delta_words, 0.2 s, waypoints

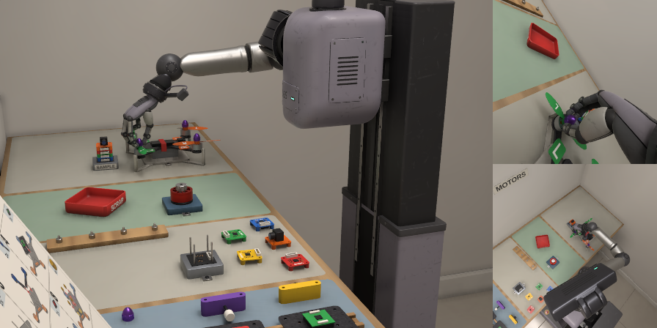R -270 449 1571, 2 100 1, -88 2 -47, 11, tips 11 29 104, 20 52 105, 5 53 105, -8 34 49. Base. Camera 523, 0 31 95, 100 1 0

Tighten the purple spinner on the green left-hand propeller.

R left 1 up 1 tipnear 1 cw 35 tipleft 1 close 11t503508497i499496499m499495498r500501499 B500500500
